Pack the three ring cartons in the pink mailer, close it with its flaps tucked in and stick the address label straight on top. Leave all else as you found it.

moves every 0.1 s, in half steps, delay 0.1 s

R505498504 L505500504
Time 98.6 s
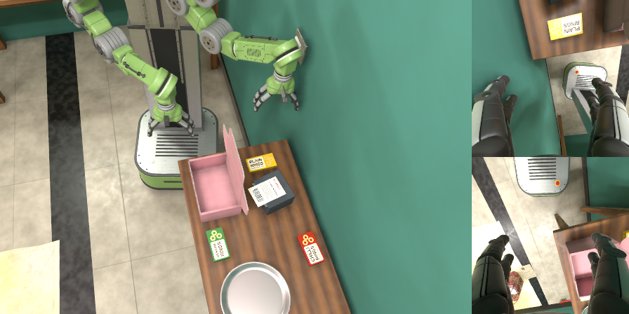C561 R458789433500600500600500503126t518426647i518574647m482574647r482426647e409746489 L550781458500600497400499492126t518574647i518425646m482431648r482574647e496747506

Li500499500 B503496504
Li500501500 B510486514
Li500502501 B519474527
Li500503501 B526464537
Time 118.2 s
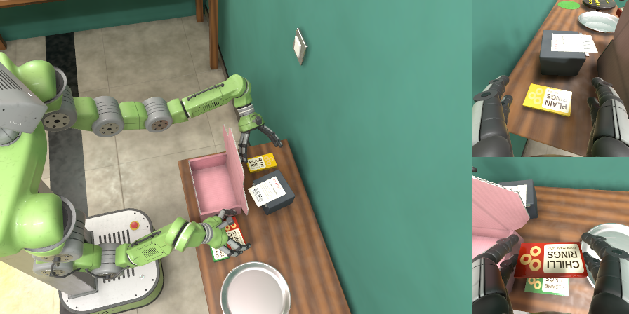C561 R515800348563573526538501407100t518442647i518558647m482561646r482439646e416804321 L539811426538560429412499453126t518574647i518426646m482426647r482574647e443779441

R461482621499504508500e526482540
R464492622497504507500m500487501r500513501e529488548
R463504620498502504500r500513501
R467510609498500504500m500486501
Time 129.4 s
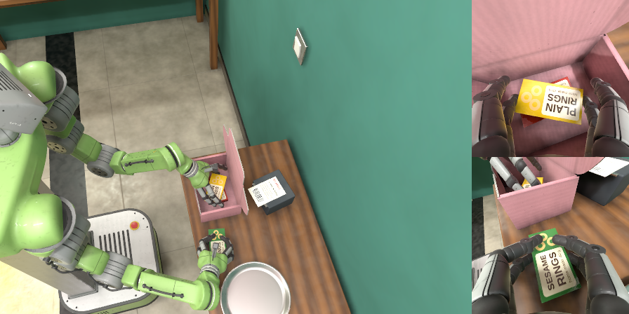C561 R502825344515559579598500482017t518480644i518513642m482535646r482464646e420807314 L501821393561579496493500400126t518572647i518428647m482437650r482563650e397810410

R497496500m500493500r500508500 L498496501m500496498r500504499
R497472492r500509499 L496468501m500494498r500506498
R495440486500502500500m500491499r500510499 L491438501m500494498r500507498
R495416496501514502500m500490499r500511499 L487418502m500495498e536478492
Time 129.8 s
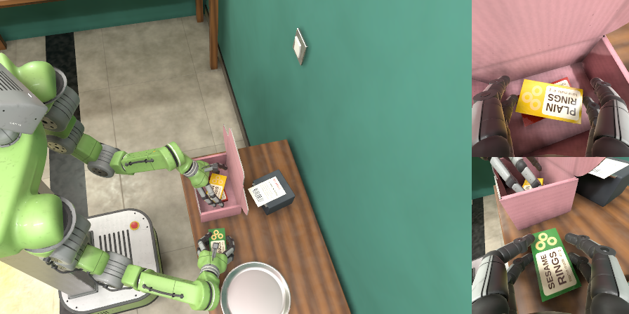C561 R502823343515559579598500482047t518468646i518531647m482537647r482463647e421806314 L501818393561579496494500400126t518572647i518428647m482434648r482566649e398809410

R497406517500526503500m500489499r500511498 L483414510500502500500m500496499e540480494
R498412548496536508500r500512498e489492515 L470432534498510497500
R497424576493544515500m500488498r500513498e491500521 L460454561495520496500
R492448599489548515500m500487498 L449468588492528496500
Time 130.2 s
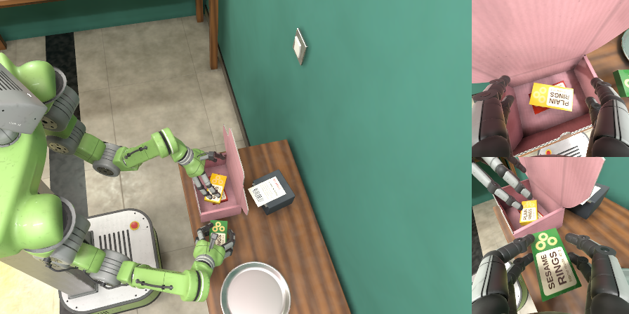C561 R502804346527561575593503464048t518468646i518531647m482537648r482464647e419803315 L497801396562578493490499400126t518572647i518428647m482428647r482571647e402806410

R489468613486550515500m500486497r500514497 L446468607491534494500
R487486617486552512500m500485497 L452470615492538489500
R487498612488552504500m500485497r500515497 L465472620492540481500
R486506605491552494500m500484497r500516496 L484474622491542477500
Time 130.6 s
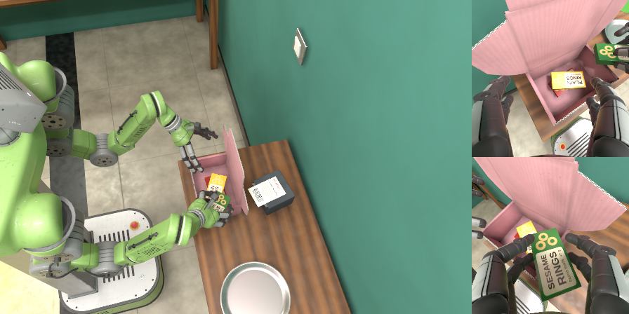C561 R501796369544571554573507432048t518468646i518532647m482536647r482464647e416802322 L486794417563573473466495406126t518572647i518428647m482428647r482571647e396804419

R485510596498552487500r500517496e498504521 L497474617493542473500e536484575
R485512579502548482500m500483497e494518533 L506478599494536477500e526492547
R485510562503540480500m500483496r500518496e501516522 L507482576497526485500e537476562
R490506534504522488500m500482496r500519496e501510522 L503488539498516494500e525486536
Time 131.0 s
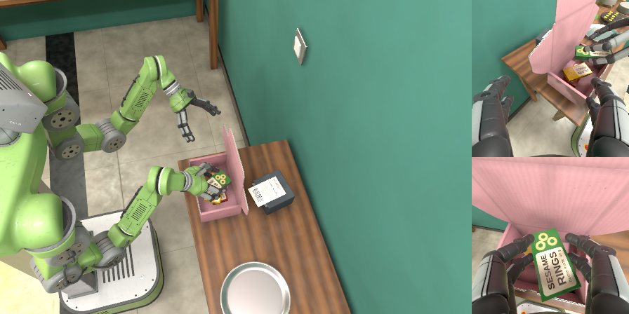C561 R499798389566569531542501409048t518468646i518532647m482536647r482464647e414804329 L485789441563560450439498421126t518572647i518428647m482428647r482571647e400800433

R494504509m500481496
Rr500520495
Rm500480496r500521495
R499502498500500500500
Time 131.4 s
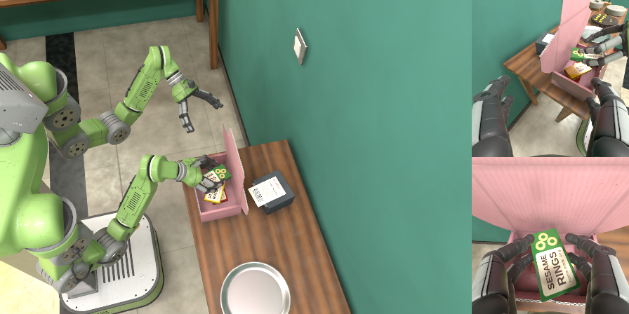C561 R498798394572564525532500405048t518468646i518532647m482535647r482464647e413805331 L486787446561557445433499425126t518572647i518428647m482428647r482571647e403798438

Rm500479495r500522495
L499500498
Rm500478495r500523494
Rm500477495r500524494
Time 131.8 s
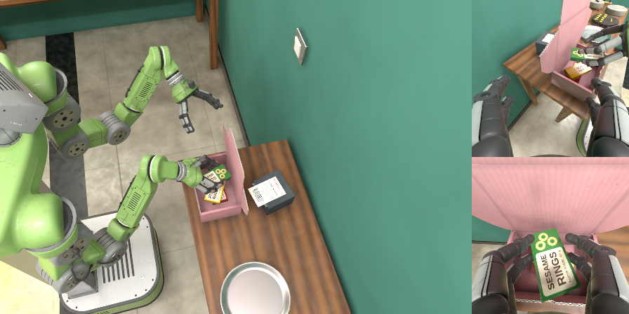C561 R498799394572564525532500405048t518468646i518532647m482535647r482464647e413805331 L486787446561558445434499425126t518572647i518428647m482428647r482571647e403798438

hold
Rr500525494
Rm500476494
R500514500m500475494r500526493
R504544499
R506562498m500474494r500527493
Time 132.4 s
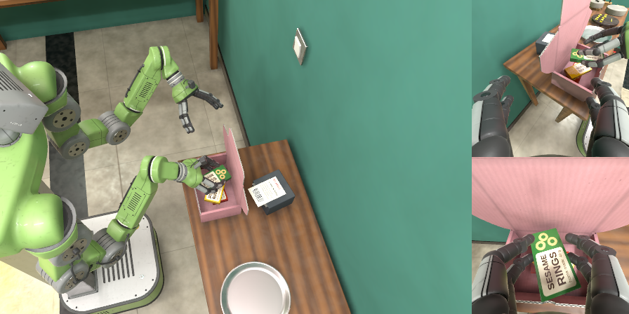C561 R499801394572565525532500405048t518468646i518532647m482535647r482465647e413806331 L486787446561558445434499425126t518572647i518428647m482428647r482571647e403798438

R503558498r500528493
R500550500m500473493
R499546498r500529492
R498532497m500472493
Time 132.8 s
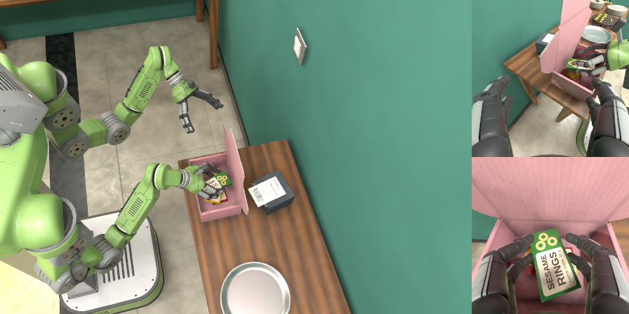C561 R500813394572565525532500405048t518468646i518532647m482535647r482465647e410809327 L486787446561558445434499425126t518572647i518428647m482428647r482571647e403798438

R498514497r500530492
R497502500m500471493
Rm500471492r500531491
Rm500470492
Rr500531491
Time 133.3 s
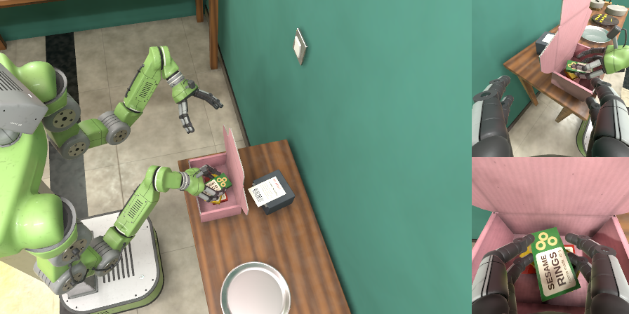C561 R500816394572564525532500405048t518468646i518532647m482535647r482465647e409810325 L486787446561558445434499425126t518572647i518428647m482428647r482571647e403798438

Rt500493501i500507500m500476494r500525493
Rt500488500i500513500m500482496r500519495
Rt500487500i500514500m500486497r500515496
Ri500509500m500488497r500513497
Rm500489497r500511497
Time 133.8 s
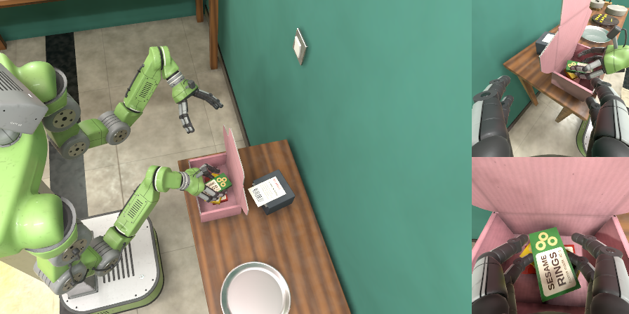C561 R500816394572564525532500405072t518456647i518543647m482536647r482465646e409810325 L486787446561558445434499425126t518572647i518428647m482428647r482571647e403798438

Rm500491498r500510498
R499500498m500493499r500508498
Rm500495499r500506499
Rm500496500r500504499
Rm500498500r500502500
Rm500499500r500501500
Rm500501500r500499500
Rm500503500r500497500
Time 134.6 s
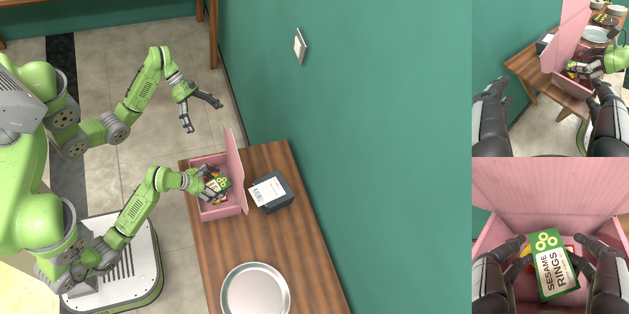C561 R500816394572564525532500405076t518454647i518545647m482537646r482463646e409810325 L486787446561558445434499425126t518572647i518428647m482428647r482571647e403798438

Rm500504500r500496500
Rm500505501r500495501
Rm500506501r500494501
Rm500506501r500494501
Rm500505500r500494500
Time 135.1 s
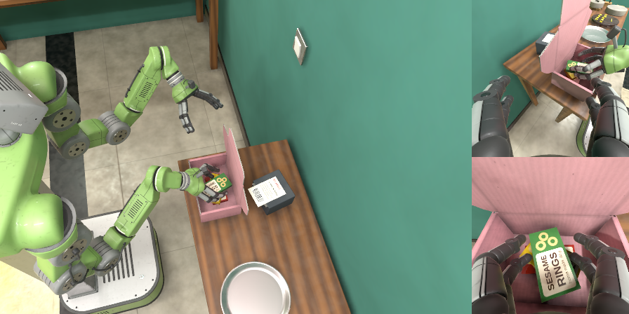C561 R500816394572564525532500405076t518454647i518545647m482542647r482458647e409810325 L486787446561558445434499425126t518572647i518428647m482428647r482571647e403798438

R496484498m500504500
R492454496r500496499
R492432489m500501500r500499500
R495428476498496504500m500499500r500501500
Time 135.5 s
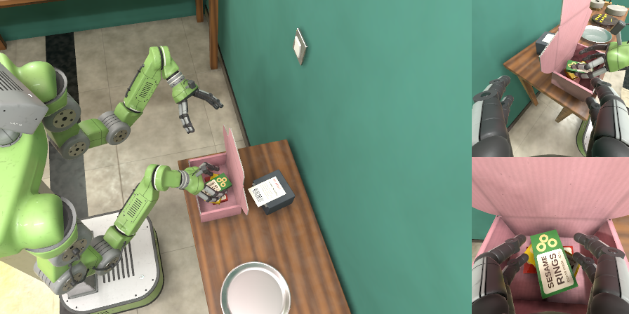C561 R499812393572564525532500405076t518454647i518545647m482547647r482453647e410809326 L486787446561558445434499425126t518572647i518428647m482428647r482571647e403798438

R507438451498490511500
R521456419496482518500
R530468393496476515500e528482488 Le504498502
R534474382500472510500e525486477
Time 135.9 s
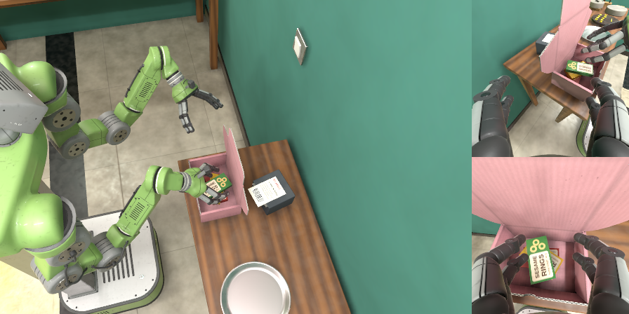C561 R501799383565570529540501408076t518454647i518545647m482546647r482453647e413804327 L486787446561557445434499425126t518572647i518428647m482428647r482571647e403798438

R538478377505470504500e526486471 L498500497e506502501
R540480376508470497500e531490471 Le506504501
R545484377509470491500e541492468
R550484381509470489500e557486462
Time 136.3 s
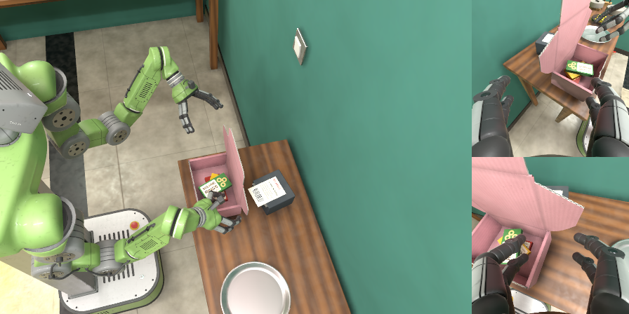C561 R509794357555571544559504420076t518454647i518546647m482546647r482454647e418802321 L486787445561557446434500425126t518572647i518428647m482428647r482571647e403798438

R555486385507470490500
R563484384506470491500
R566484389506470491500
R570484391506470491500
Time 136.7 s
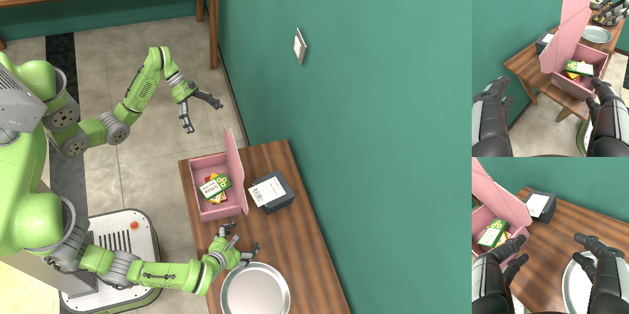C561 R522790333547564561577504436076t518454647i518546647m482546647r482454647e432796311 L486787445561558446434499425126t518572647i518428647m482428647r482571647e402798437

R571484393505470494500
R568484395504470495500e599424422
R558486405501474494500e589422429
R546488423499480496500e570426443
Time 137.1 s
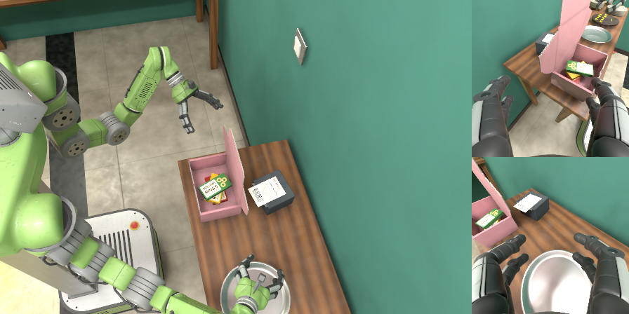C561 R537787309534559574590502457076t518454647i518546647m482546647r482454647e452782294 L486787445561558446434500425126t518572647i518428647m482428647r482571647e402798437

R528490453500488497500e546446465
R510496483e522478487
Re510498500
hold
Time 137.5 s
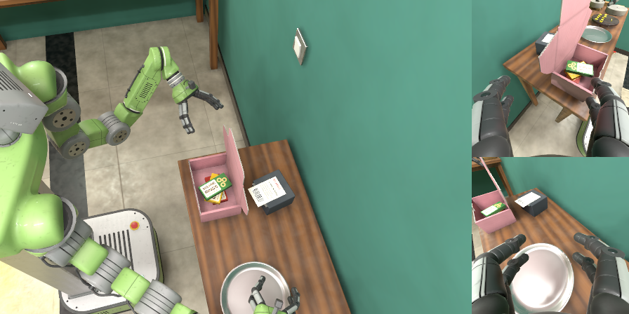C561 R544785297526557578595500468076t518454647i518546647m482546647r482454647e462770285 L486787445561558446434500425126t518572647i518428647m482428647r482571647e402798437

hold
hold
hold
R495498503
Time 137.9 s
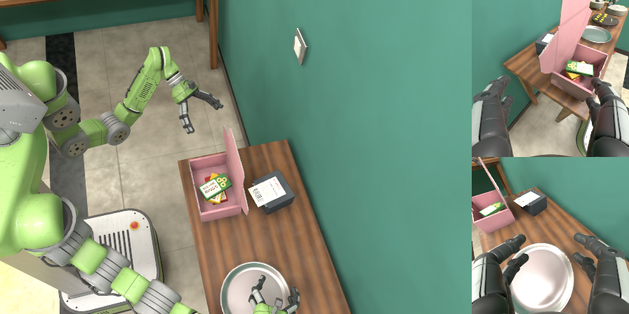C561 R544785298527558577594500467076t518454647i518546647m482546647r482454647e462770285 L486787445561558446434500425126t518572647i518428647m482428647r482571647e402798437

hold
hold
hold
hold
B496506500
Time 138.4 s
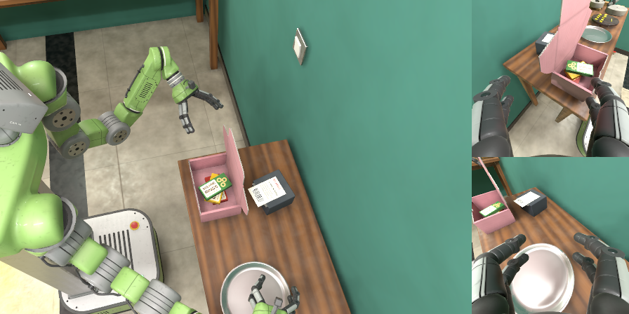C561 R544785298527558577594500467076t518454647i518546647m482546647r482454647e462771286 L486787445561558446434500425126t518572647i518428647m482428647r482571647e402798437

B490518500
B483530499
B477540499
B473547499
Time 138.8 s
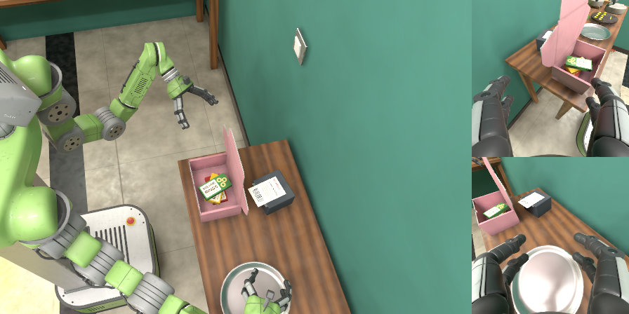C561 R537785305527557577594501467076t518454647i518546647m482546647r482454647e456771291 L479787452561558446433500425126t518572647i518428647m482428647r482571647e397798443

B471552499
B471552499
B472550499
B475544500
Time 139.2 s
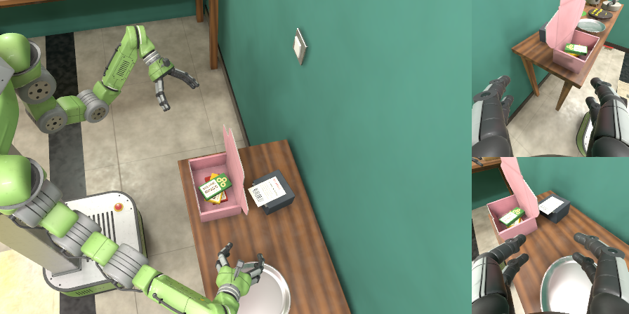C561 R518785323527558577594500466076t518454647i518546647m482546647r482454647e438771309 L461787471561558445433500426126t518572647i518428647m482428647r482571647e380798461

B479536500
B486525500
B493513499
hold
